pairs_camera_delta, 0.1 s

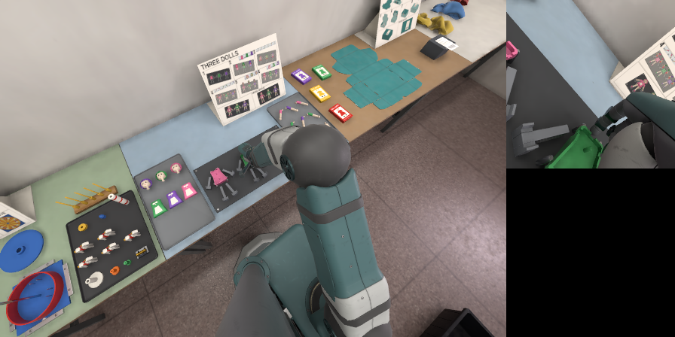R -26 -48 858, 11 33 94, -54 -77 34, 52, tips 15 1 124, 15 92 125, 6 44 71. Base. Head 53 66. Camera 1601, 0 -41 -91

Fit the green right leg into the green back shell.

position x=+0 y=-4 z=-9 grip=-1 thumb thumb_x=+1 thumb_y=+0 thumb_z=+0 index index_x=+0 index_y=+1 index_z=+0 middle middle_x=+0 middle_y=-1 middle_z=+3 | base forward=+0 left=+0 turn_left=+0.0 | head pan=-0.1 tilt=+0.0
